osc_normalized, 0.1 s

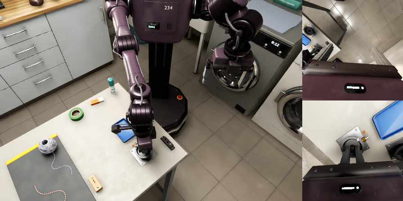R 712 -13 40, 7 2 -100, -95 -29 -7, 14. L 545 242 261, 0 0 -100, 0 100 0, 110. Camera 1044 45 763, -61 -6 -79, -10 99 0

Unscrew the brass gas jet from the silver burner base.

[0.001, 0.000, -0.002, 0.018, 0.007, -0.322, 0.75, 0.000, 0.000, 0.000, 0.000, 0.000, 0.000, -1.00]
